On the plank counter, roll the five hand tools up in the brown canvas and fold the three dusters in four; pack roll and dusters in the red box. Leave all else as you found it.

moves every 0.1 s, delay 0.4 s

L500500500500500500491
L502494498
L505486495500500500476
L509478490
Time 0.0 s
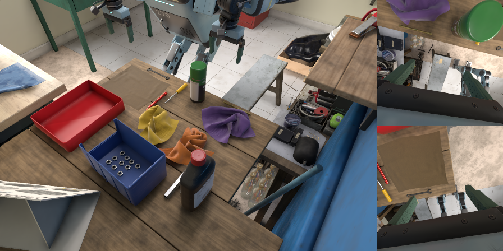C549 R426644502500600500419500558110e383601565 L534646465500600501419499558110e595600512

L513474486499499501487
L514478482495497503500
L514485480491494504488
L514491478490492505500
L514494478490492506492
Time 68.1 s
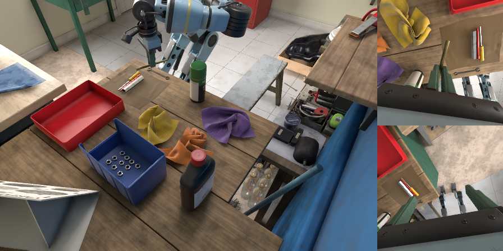C549 R387619515500600500440500580110e368585587 L461646453500600500449500586007e537605460

L471527526501488500500
L471527526501487501500
L472528524500488501500e467512498
L479529519500492500500e474510499
L486529512500495500500
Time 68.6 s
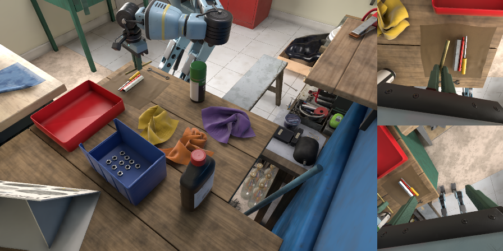C549 R387619515500600500440500580110e368585587 L445659467500600500431500572007e521609456

L493524506
L497518503
L499509501
hold
hold
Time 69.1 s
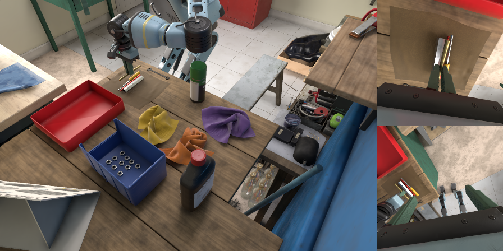C549 R387619515500600500440500580110e368586587 L433675478500600500419500559007e506616455

L500500500
hold
L500502500
L501504499
L501506499
L501506499
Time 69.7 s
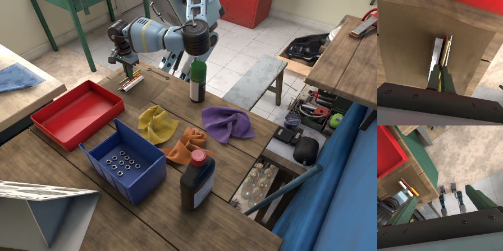C549 R387619515500600500440500580110e368586587 L432680479500600500419500559007e505618455

L501505500
L501505500
hold
hold
hold
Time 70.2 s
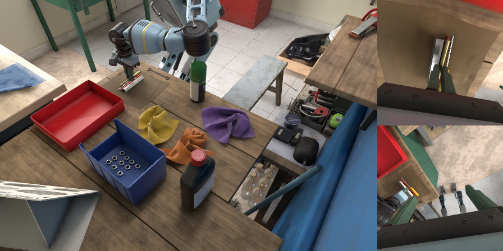C549 R387619515500600500440500580110e368586587 L432682478500600500419500559007e506619455

L500500500
L500501500
L500502500
L500502500
L500502500
L500503499499500500500
hold
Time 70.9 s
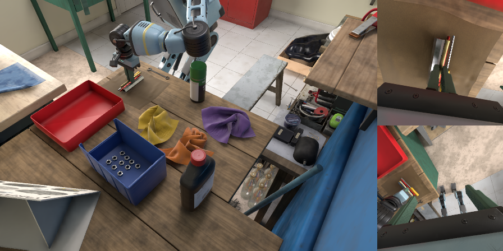C549 R387619515500600500440500580110e368586587 L432684478500600500419500559007e506619455

L500500500500500500500
hold
hold
hold
hold
hold
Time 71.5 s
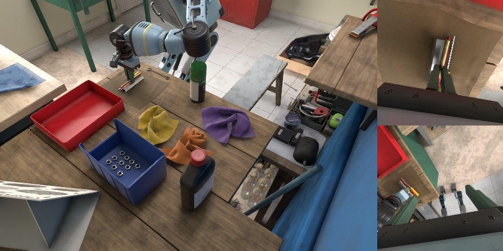C549 R387619515500600500440500580110e368586587 L432684478500600500419500559007e506620455

L500500500500500500507
hold
hold
hold
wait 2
L501489500
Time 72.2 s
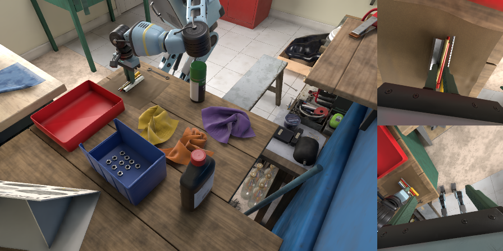C549 R387619515500600500440500580110e368586587 L432684478500600500419500559014e506620455

L502478501500501500500
L504477502500505500500
L508484504500510500500
L510491505500514500500
L511497506500517500500
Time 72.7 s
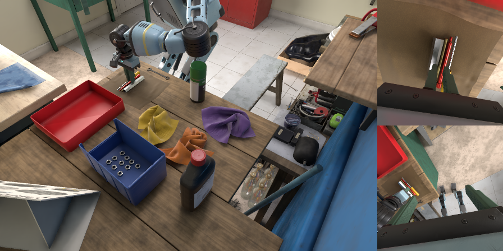C549 R387619515500600500440500580110e368586587 L433683478500600500419500559014e506619455

L512500507500518500500
L513501507500518499503
L512501507500518499500
L512501506500518500500
L513500506500517500500
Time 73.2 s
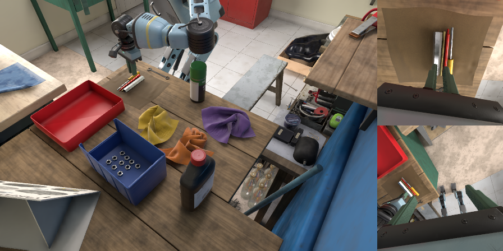C549 R387619515500600500440500580110e368586587 L437675480499600500432500574014e510616455

L513500507500517500500
L513501507500518500500e509495501
L512501506500518499500
L512501506500517499500
L512501507500517500503
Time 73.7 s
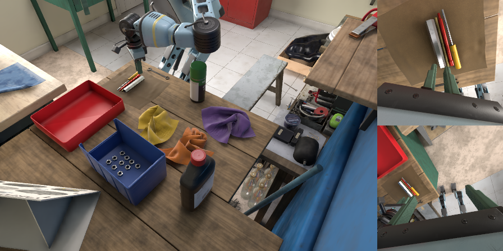C549 R387619515500600500440500580110e368586587 L443675484499600500460500592017e515616455

L513501507500517500500
L513501507500518500500
L512501507500518500500
L512501506500518500500
L511502507500517499500
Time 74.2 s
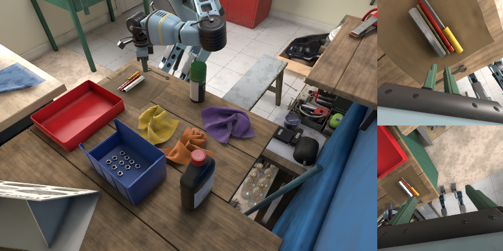C549 R387619515500600500440500580110e368586587 L450676487500600500492500600019e521614456

L510504507500517499500
L509506508500518500500
L508508508500518500500
L506508508500515500500
L505507507500513500500
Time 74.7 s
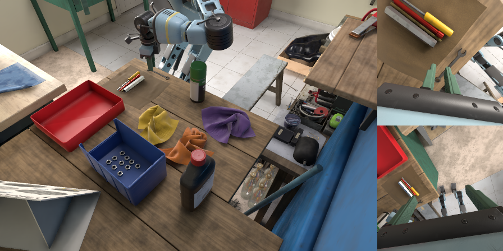C549 R387619515500600500440500580110e368586587 L457676491500600500525500597020e526614457

L504506505500511500500
L502504503500507500500
L501502502500503500500
hold
hold
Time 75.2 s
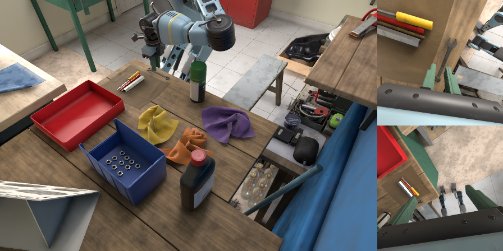C549 R387619515500600500440500580110e368586587 L461680495500600500553500585020e528615458

hold
L500504500
L501508501500501500500
L501510502
L501510502
L500510501e498499499
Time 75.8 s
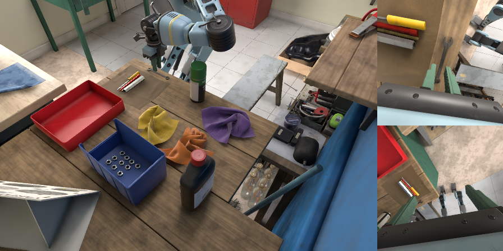C549 R387619515500600500440500580110e368586587 L461681496500600500558500581020e528616458

L501509501500501500500e497500500
L500505501
hold
hold
hold
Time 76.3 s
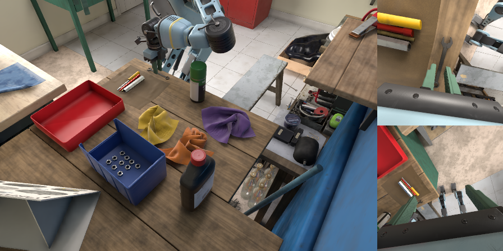C549 R387619515500600500440500580110e368586587 L462686497500600500559500581020e527617458

hold
L500502500
L500503500
L500503500
L500503500
L500504500500499500500
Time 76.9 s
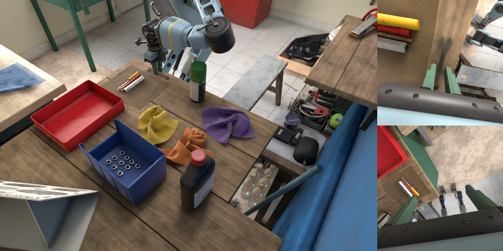C549 R387619515500600500440500580110e368586587 L462688497500600500560500580020e526617458

L501503500
L500500500500500500500
hold
hold
hold
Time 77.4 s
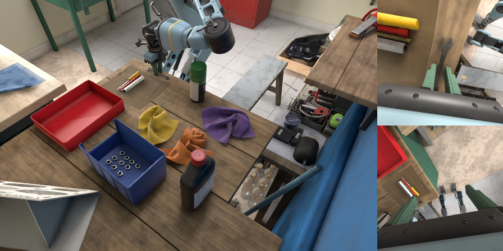C549 R387619515500600500440500580110e368586587 L462689497500600500559500580020e526618458

hold
hold
L501500500500500500480
hold
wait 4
L498491498
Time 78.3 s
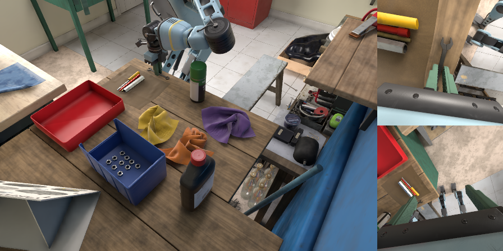C549 R387619515500600500440500580110e368586587 L462689497500600500560500580009e527618458

L497481496
L494473494500499499500
L491472494500497499500
L490480494500492500500
L493491495500487500500
L494496496501484500500
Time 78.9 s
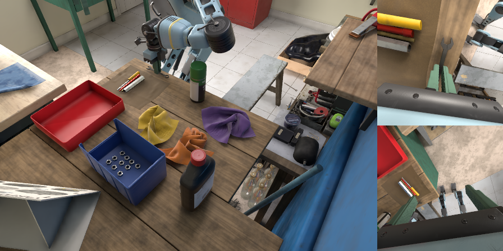C549 R387619515500600500440500580110e368586587 L461685496500600500560500580008e527617458

L493497496500483500500
L491497496500483500500
L491498496500484500500
L491498495500484500500
L491498495500484500500
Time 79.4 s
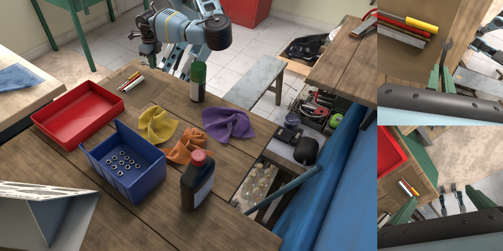C549 R387619515500600500440500580110e368586587 L457676493501600500545499590008e525614457

L491498495500484500500e493497498
L491498496500483500500
L491498496500483501500
L492499495500484501500
L492500495500484500500
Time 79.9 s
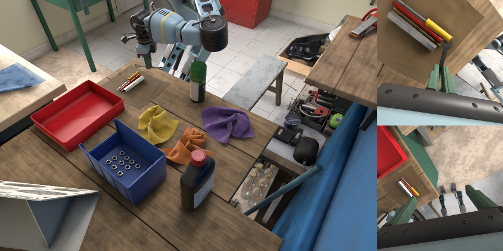C549 R387619515500600500440500580110e368586587 L452675491501600500515500599008e521615456

L491500495500484500500
L491499495500484500500
L490500495500483500500
L489501495500483500500
L488502493500484500500
